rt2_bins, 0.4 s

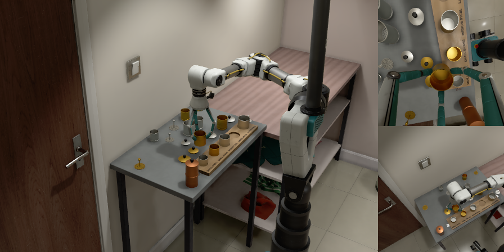R 487 -60 116, -4 1 -100, -73 69 3, 48, tips 0 -29 198, 27 16 199, -26 16 199. Base. Camera -365 1523 1223, 43 -75 -51, -87 -50 0

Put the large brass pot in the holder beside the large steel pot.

0 108 54 133 127 132 122 207 128 128 128 128 128 128 128 128 128 128 128 128
